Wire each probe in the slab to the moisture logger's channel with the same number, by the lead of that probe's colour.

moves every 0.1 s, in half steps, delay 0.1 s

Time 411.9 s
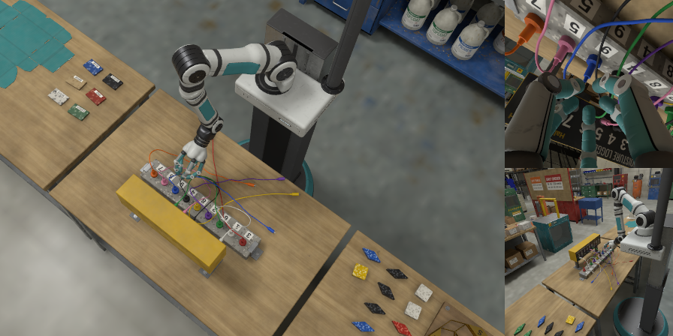C565 R452957456454568443559474423028t500478646i520493647m513518647r487518646l479493646e467814486

R532440505501506491500
R565450485504518474500
R594480462506528457500
R601502450507534448500
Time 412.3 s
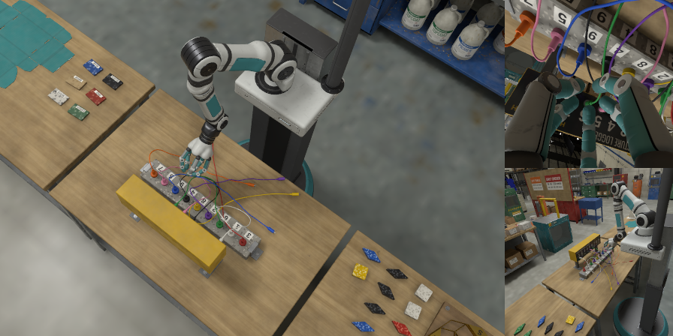C565 R462949455459575448547468418028t500478646i520493647m513518647r487518646l479493646e475803483

R593510452505536447500
R583516458506536446500
R575516463506534446500
R563516467507530453500
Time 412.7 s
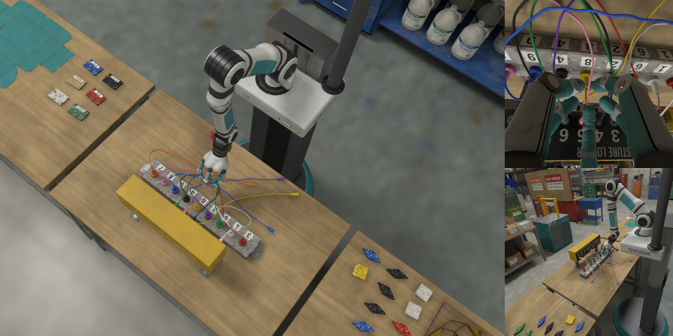C565 R482952445479589460510461408028t500478646i520493647m513518647r487518646l479493646e493795471

R554514471505526459500
R548514473504524461500
R545512475503524463500
R543512479502522464500
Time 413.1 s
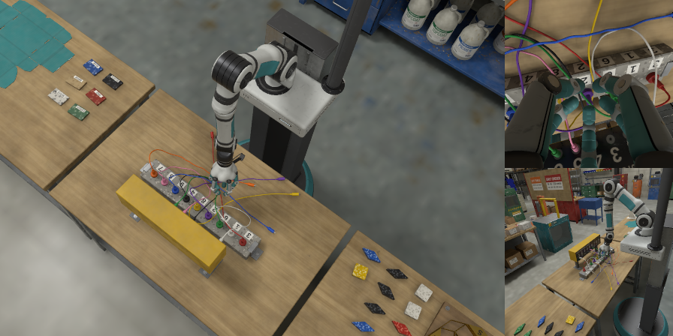C565 R494955438499594466481467408028t500478646i520493647m513518647r487518646l479493646e499795466

R544514480502522464500
R545514478503524463500
R549516476504526461500
R556518472505528459500
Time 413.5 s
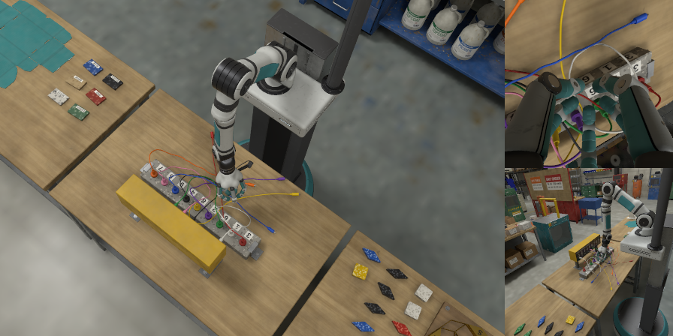C565 R504958433518593467458477412028t500478646i520493647m513518647r487518646l479493646e499798463

R565522468506530455500
R572528464507532448500
R580536459506536446500
R587548454505536445500
